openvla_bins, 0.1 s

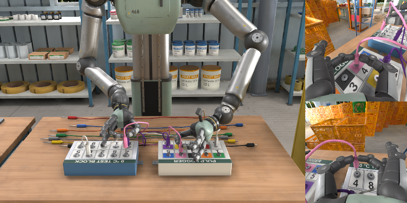R -100 125 1101, 16 56 -81, -99 7 -14, 7, tips 0 -14 130, 23 78 145, 0 11 132, -23 78 145. L 101 160 1115, -76 46 -46, -59 -19 79, 8, tips 0 15 129, 23 -77 146, 0 -10 131, -23 -78 145. Base. Camera 671, -2 -92 -38

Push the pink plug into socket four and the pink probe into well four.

128 128 128 128 128 128 0 128 128 128 128 128 128 128 128 128 128 128 128 128 128 128 128 128 128 0 128 128 128 128 128 128 128 128 128 128 128 128 128 128 128
